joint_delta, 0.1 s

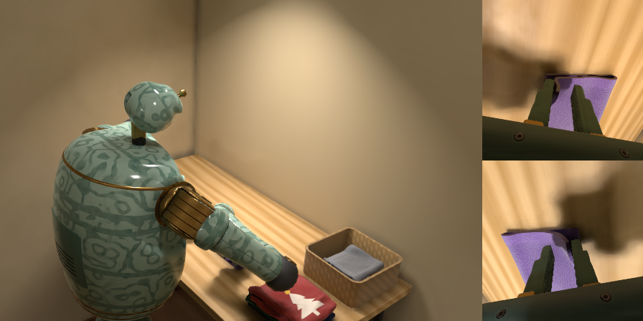R joints 55 29 -83 124 66 -120 38, 388 -75 37, 42 1 -91, -91 0 -42, 24. L joints 85 45 -117 132 57 -89 37, 394 174 36, 44 -1 -90, 90 -3 44, 24. Torso joints 319. Base. Camera -548 -1109 1041, 60 68 -42, 76 -64 6

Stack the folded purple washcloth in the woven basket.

R502500501504506494505500 L504501501503505498499500 B500500500
